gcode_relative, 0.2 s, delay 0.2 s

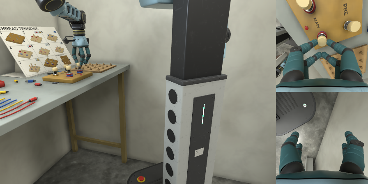R 134 -260 528, 22 -1 -98, 88 -42 20, 112, tips 19 -66 131, 19 66 131, -19 66 131, -19 -66 131. L 376 351 918, 0 0 -100, 92 40 0, 19, tips 19 18 131, 19 -17 131, -19 -7 127, -19 5 128. Base. Camera -653 503 1076, 86 -40 -31, -42 -91 -1

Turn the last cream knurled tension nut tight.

T2 G91 G1 X-2.3 Y0.5 Z0.3 A0.3 B0.0 C-8.0 S4.0
